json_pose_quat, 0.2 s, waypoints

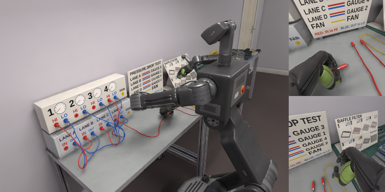R 491 -305 188, 35 47 -81, 71 -69 -9, 4, tips 17 33 107, 18 61 108, 6 43 74, -10 40 66, -22 39 59. L 401 -48 10, 5 -45 -89, -100 -8 -1, 4, tips 18 -33 107, 18 -61 108, 6 -43 74, -10 -40 66, -22 -39 59. Base. Camera -333 972 738, 62 -66 -42, -74 -66 -6
{"right": {"position": [0.491, -0.305, 0.188], "rotation": [0.158, -0.882, -0.358, -0.261], "gripper": 0.004, "thumb": [0.017, 0.033, 0.107], "index": [0.018, 0.061, 0.108], "middle": [0.006, 0.043, 0.074], "ring": [-0.010, 0.040, 0.066], "little": [-0.022, 0.039, 0.059]}, "left": {"position": [0.401, -0.048, 0.010], "rotation": [0.155, 0.715, -0.659, 0.176], "gripper": 0.004, "thumb": [0.018, -0.033, 0.107], "index": [0.018, -0.061, 0.108], "middle": [0.006, -0.043, 0.074], "ring": [-0.010, -0.040, 0.066], "little": [-0.022, -0.039, 0.059]}, "base": [0.000, 0.000, 0.000]}

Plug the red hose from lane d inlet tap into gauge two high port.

{"right": {"position": [0.491, -0.304, 0.189], "thumb": [0.017, 0.032, 0.106], "index": [0.018, 0.062, 0.108], "little": [-0.021, 0.040, 0.060]}, "left": {"position": [0.405, -0.048, 0.000], "rotation": [0.155, 0.712, -0.662, 0.174], "little": [-0.021, -0.039, 0.059]}}
